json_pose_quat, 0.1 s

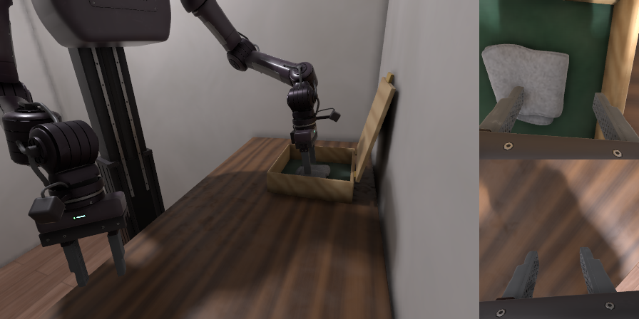R 387 -271 102, 15 -9 -99, -51 -86 0, 46. L 444 337 78, 15 4 -99, 29 -96 0, 78. Base. Camera 773 -336 403, -64 68 -37, 75 66 -8
{"right": {"position": [0.387, -0.271, 0.102], "rotation": [0.022, 0.961, -0.263, 0.083], "gripper": 0.046}, "left": {"position": [0.444, 0.337, 0.078], "rotation": [0.010, -0.986, -0.148, -0.075], "gripper": 0.078}, "base": [0.000, 0.000, 0.000]}

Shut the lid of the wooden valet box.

{"right": {"position": [0.386, -0.271, 0.103]}, "left": {"position": [0.433, 0.347, 0.117], "rotation": [0.012, -0.985, -0.147, -0.090], "gripper": 0.082}}
